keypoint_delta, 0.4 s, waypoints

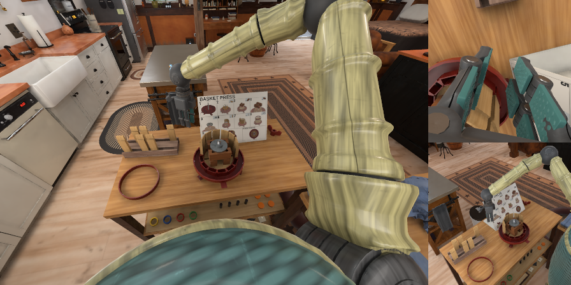R -134 481 612, 0 100 0, 39 0 92, 30. Base. Camera 705, 0 72 69, 100 0 0

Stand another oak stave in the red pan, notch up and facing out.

R386530550521499496474499504 B500500500
